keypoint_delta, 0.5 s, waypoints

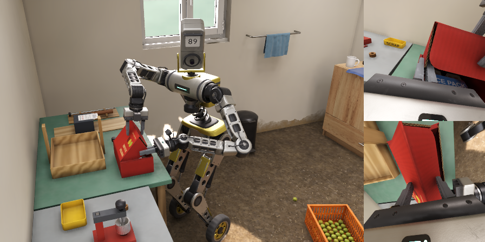R -235 737 1423, -11 99 -4, 95 12 30, 58. L -196 795 1332, -93 6 -37, -37 -2 93, 5. Base. Camera 909, 0 43 90, 100 1 0

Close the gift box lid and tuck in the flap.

R497506499506502502497500502 L527498511496499508504499490 B500500500
